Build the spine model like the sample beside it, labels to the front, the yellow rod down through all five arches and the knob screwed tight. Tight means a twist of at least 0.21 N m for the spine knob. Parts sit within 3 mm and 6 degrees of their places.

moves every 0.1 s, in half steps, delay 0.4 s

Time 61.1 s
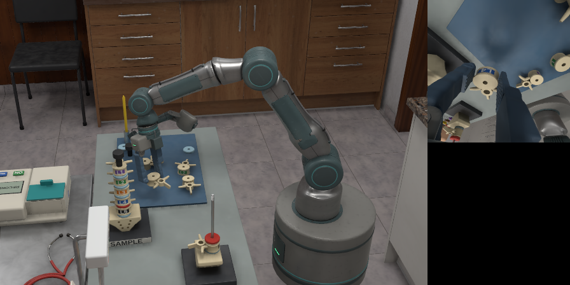C532 R462778636517597481577500564046e541685648

R526464452497536500500
R526462452498536499500
R524464451498536499500
R524464451499536502500
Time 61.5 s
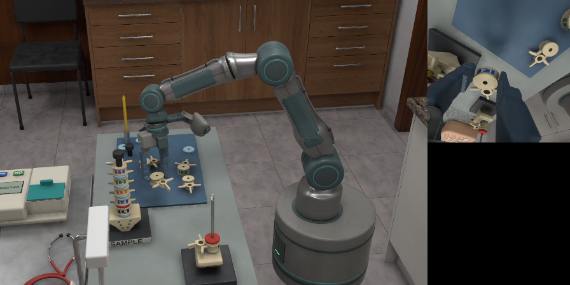C532 R467770625510597477592500539046e550680645

R526464452499536502500
R528462453497536500500
R526464452498536499500
R523464452498538499500
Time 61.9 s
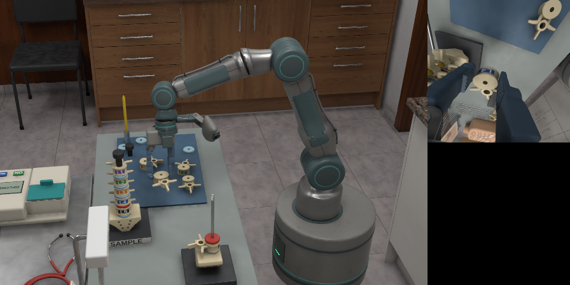C532 R472763614503597475599500512046e560676643

R525464454497538500500
R528464453497536500500
R528464453499536502500
R523464452499536502500
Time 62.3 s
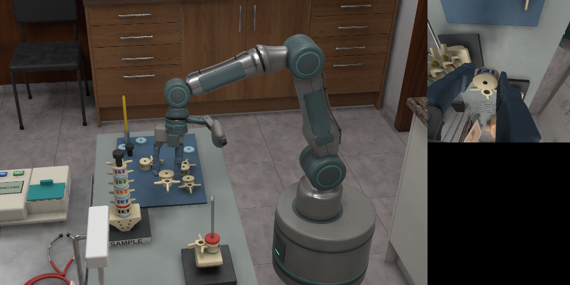C532 R477756604496597475599500484046e570673641

R525462454497536500500
R526464455498536499500
R526464455498536499500
R525464454497536500500
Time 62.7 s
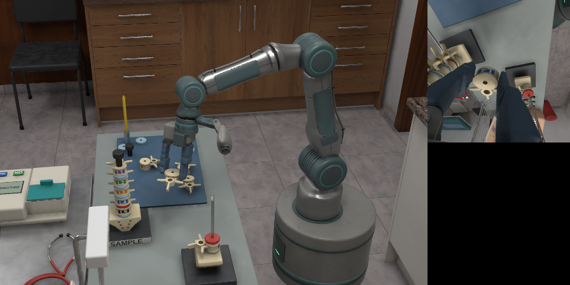C532 R483748593489597477590501457046e578671641

R525464454497538500500
R526464455499538502500
R526462455500536500500
R526464455498536499500
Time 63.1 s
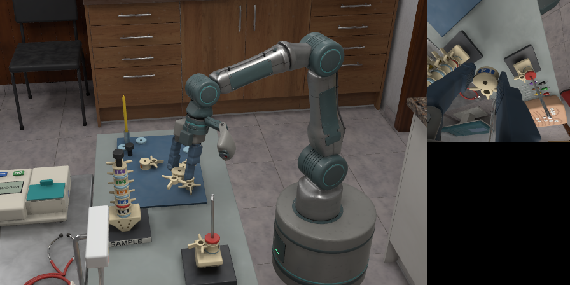C532 R488741583483597481575500433046e582670640

R526466455497536500500
R526464455497536500500
R528462456497536500500
R525464456498538499500
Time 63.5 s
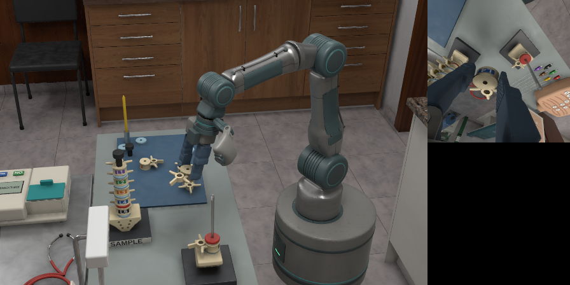C532 R493733572478597487553501415046e584670638

R525464456500538500500
R525466456500536500500
R527472458497534500500
R526478462497532500500
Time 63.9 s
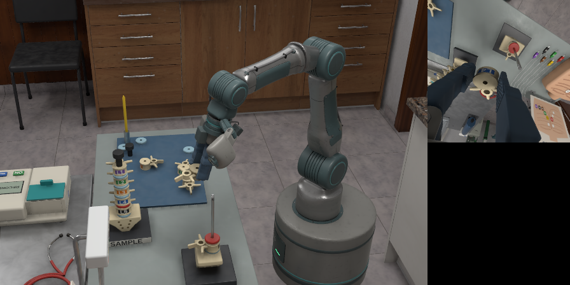C532 R499726562475597493527500404046e582671634

R519494474500524500500
R511510486500514500500
R506508495
hold
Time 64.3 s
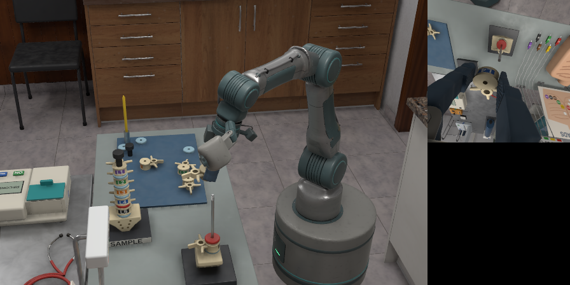C532 R504720552474597500499500400046e579673627

hold
R500498503
hold
hold
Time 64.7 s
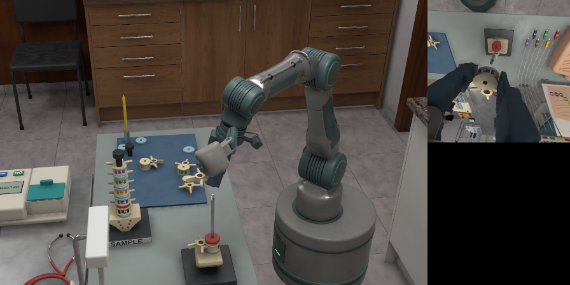C532 R506721549474597503490500401046e578674623

R501496506
hold
hold
R502498504
hold
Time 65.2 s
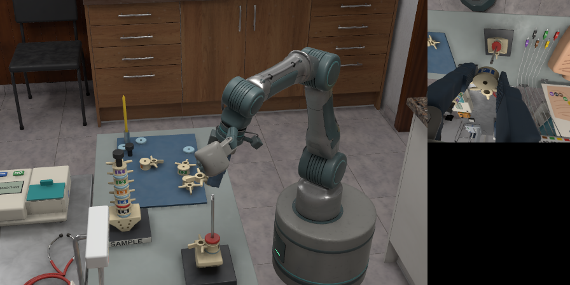C532 R506721549474597503490500400046e578674623

hold
R503512502
R504526501501502498500
R504532501500500497500
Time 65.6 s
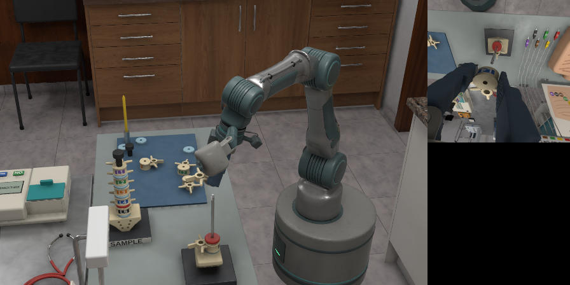C532 R505721549474597503490500400046e578674623

R504532501500500497500
R505526504
R504518501
R502508501
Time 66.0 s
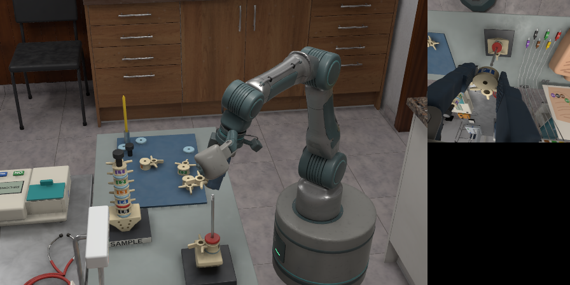C532 R506724549475597503490501401046e578674623

hold
R502498504
hold
hold
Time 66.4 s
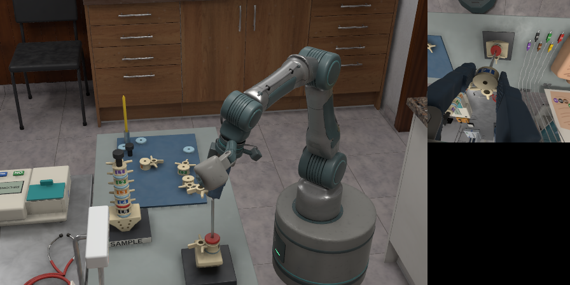C532 R506731549476597503489501401046e578673624

R503502502
R503510502
R503514502
R502518501
R500530503
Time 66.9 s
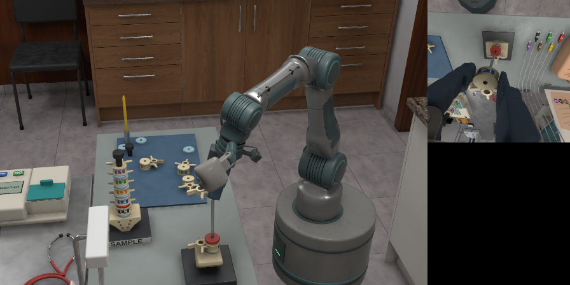C532 R506731549476597503489501401046e578673624

R502544504
R503554502
R502556501
R502558501
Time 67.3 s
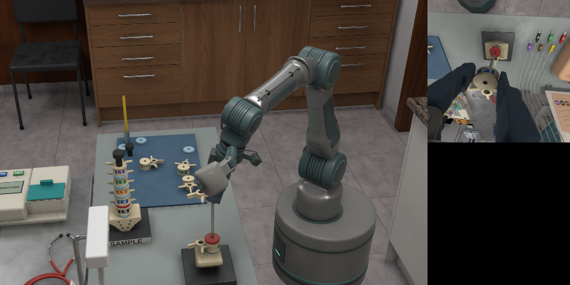C532 R506735549476597503489501401046e578673624

R500558503
R502558504
R503556502500502500500
R502550501
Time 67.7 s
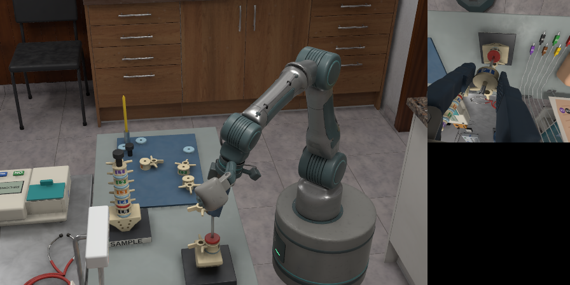C532 R506746549476597503489501401046e578674623

R502544501
R503532502
R503518502
R502506501
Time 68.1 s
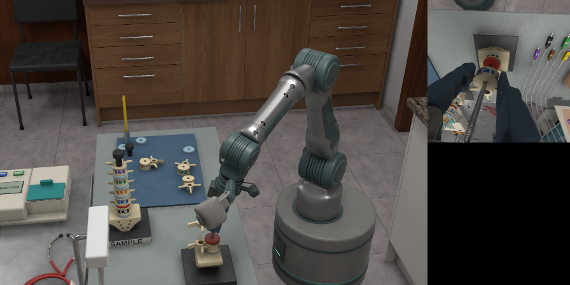C532 R506760549476597503489501401046e577674622

R502500501
hold
hold
hold
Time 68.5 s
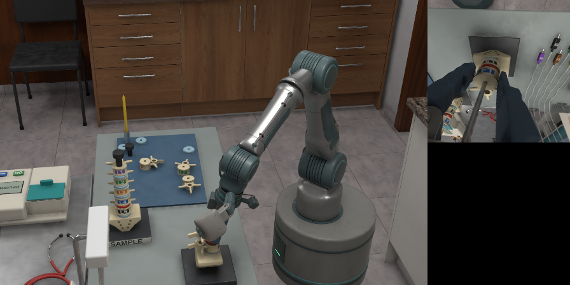C532 R506768549476597504488501401046e575675620

R503498500500500500513
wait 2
R502498501
hold
R500496500
R501496496
